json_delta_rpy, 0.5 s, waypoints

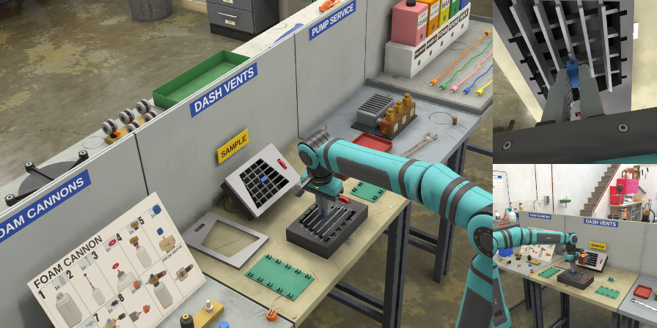R 569 -25 86, 3 -13 -99, 97 24 0, 10. Camera -452 914 1234, 68 -46 -58, -60 -79 -8

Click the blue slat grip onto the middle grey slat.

{"arm": {"position": {"x": -0.4, "y": 2.8, "z": -6.0}, "grip": 0.00}}
